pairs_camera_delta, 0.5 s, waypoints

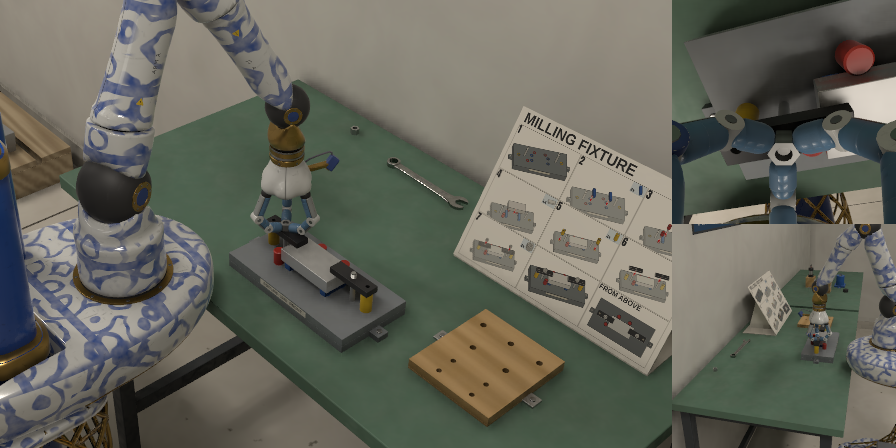R -89 8 1853, -4 80 60, -1 60 -80, 15, tips 0 -16 132, 13 8 132, -14 7 132. Base. Camera 1196, 4 -80 -60

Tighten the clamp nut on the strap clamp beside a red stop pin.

position x=+0 y=-1 z=+0 rotation rx=+1.8 ry=-39.2 rz=-29.2 grip=+8 thumb thumb_x=+0 thumb_y=-3 thumb_z=+0 index index_x=+3 index_y=+2 index_z=-1 middle middle_x=-3 middle_y=+2 middle_z=-1
